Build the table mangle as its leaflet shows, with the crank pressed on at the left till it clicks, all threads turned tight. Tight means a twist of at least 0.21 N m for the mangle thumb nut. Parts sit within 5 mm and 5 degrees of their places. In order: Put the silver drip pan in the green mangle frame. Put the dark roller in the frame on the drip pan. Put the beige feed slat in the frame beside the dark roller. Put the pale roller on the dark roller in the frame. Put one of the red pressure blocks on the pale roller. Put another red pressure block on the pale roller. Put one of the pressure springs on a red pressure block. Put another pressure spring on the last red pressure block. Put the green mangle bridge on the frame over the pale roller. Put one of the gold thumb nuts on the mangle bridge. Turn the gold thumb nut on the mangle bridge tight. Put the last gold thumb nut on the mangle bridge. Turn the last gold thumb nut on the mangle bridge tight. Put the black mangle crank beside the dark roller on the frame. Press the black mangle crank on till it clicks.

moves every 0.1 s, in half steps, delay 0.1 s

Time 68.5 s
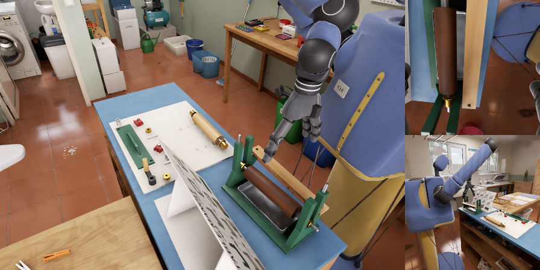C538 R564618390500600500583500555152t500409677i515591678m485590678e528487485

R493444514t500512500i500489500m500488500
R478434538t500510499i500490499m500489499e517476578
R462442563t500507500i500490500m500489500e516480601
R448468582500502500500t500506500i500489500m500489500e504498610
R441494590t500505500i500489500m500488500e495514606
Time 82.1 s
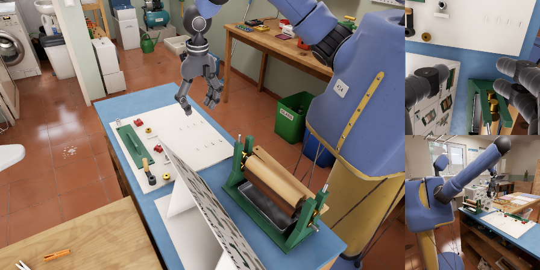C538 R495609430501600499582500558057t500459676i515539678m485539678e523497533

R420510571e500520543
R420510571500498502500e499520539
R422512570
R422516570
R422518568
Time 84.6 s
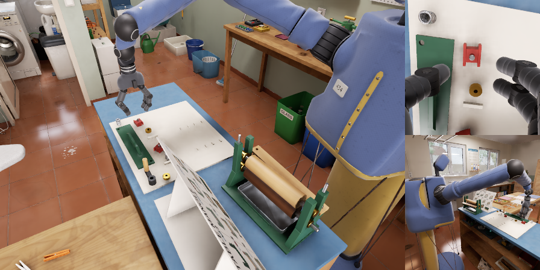C538 R426652492500600500581500558054t500461676i515538678m485538678e510533555

R500514502t500502500i500497500m500498500
R500514502t500504500i500495500m500496500
R500512502
R500512502t500504500i500495500m500496500
R502516500500498502500i500498500m500499500
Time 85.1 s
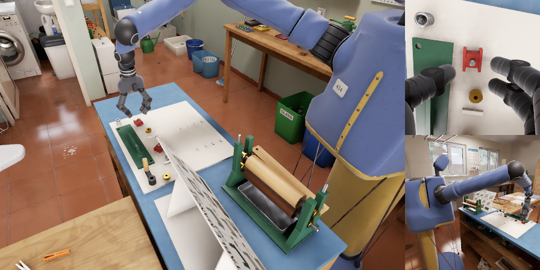C538 R425656492500600500581500559041t500468676i515531678m485532678e509535555

R502524500t500509498i500493498m500493499e488532503
R502534500t500501500i500499500m500498500e485548508
R502542500t500504499i500496499m500497499e484548504
R504536499t500497501i500502501m500501501e487534499
R504522499
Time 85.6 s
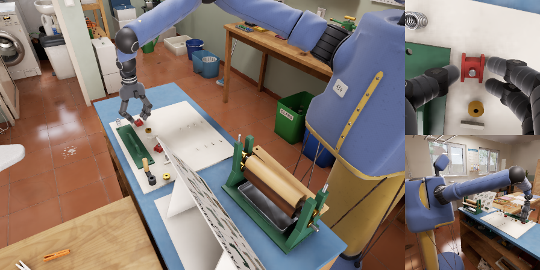C538 R425665493500600500580500560031t500473675i515526677m485527677e507542556

R504508499
hold
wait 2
Rt500503500i500496500m500495500
Rt500504500i500495500
Ri500495500m500494500
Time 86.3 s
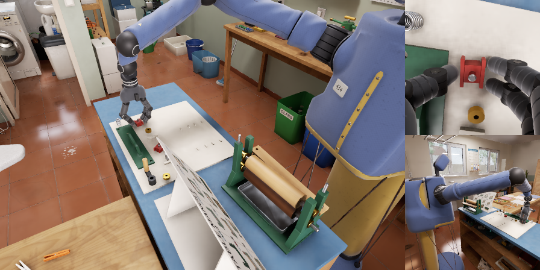C538 R425667493500600500580500560034t500471676i515527678m485528678e507544557

Rt500504500i500499500m500494500
Rt500503499i500497499m500497499
Rt500510496i500492497m500492497
Rt500517493i500486495m500487494
Rt500519493i500485495m500486495
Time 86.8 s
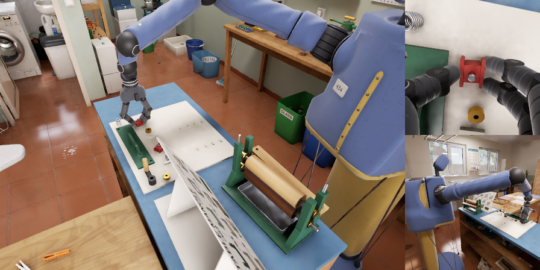C538 R425667493500600500580500560027t500474676i515524678m485524678e507544557

R503492497m500485495
R503478497
R502460500
R504434499500498500500
R507412496502494500500
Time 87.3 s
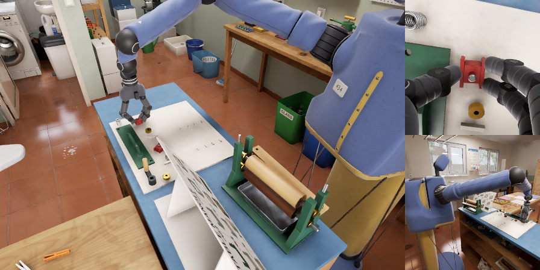C538 R425664493500600500580500560025t500475676i515523678m485523678e507543557

R517400484502488500500
R531398468500482500500e516448488
R550410453500480500500e518448489
R564426441502480500500
R574442431501480498500
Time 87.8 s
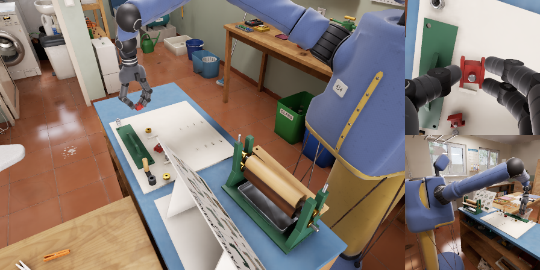C538 R430641487499600500573501569025t500475676i515523678m485523678e513530557

R577454426500480498500
R579464426500480498500
R581468425500482498500e503476479
R582470423500480498500e503470470
R582472421500480498500e509452461
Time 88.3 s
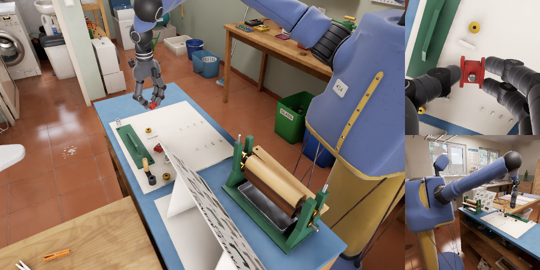C538 R450629468499600500559501580025t500475676i515523678m485523678e516521554

R584474420500478498500e511450458
R584474422500478498500e505464460
R582474423500478498500e499476463
R580472423500478498500e499478461
R582474423500476498500e500478459
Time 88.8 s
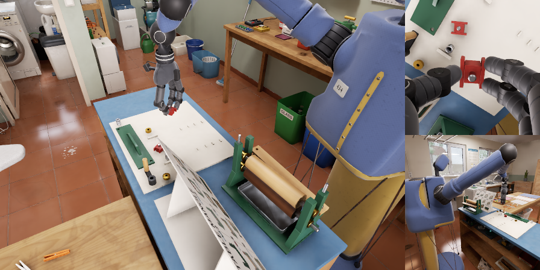C538 R471623448499600500543500590025t500475676i515523678m485523678e518510544

R584474420500476500500e499478455
R584472420500476500500e499478453
R582472423500476498500e500478451
R582474423500476498500e502478448
R580474421500476498500e503476444
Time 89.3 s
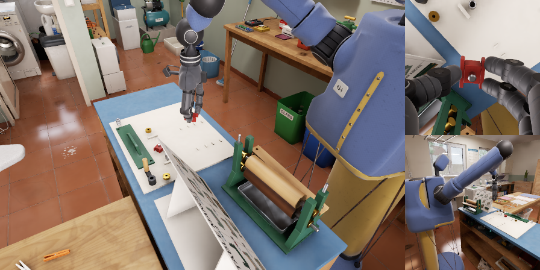C538 R490617430499600501524500597025t500475676i515523678m485523678e519502531

R582474421500478498500e502478442
R582472421500478498500e504478439
R582474423500476498500e506480439
R582474423500476498500e507480437
R580474421498478499500e511480436
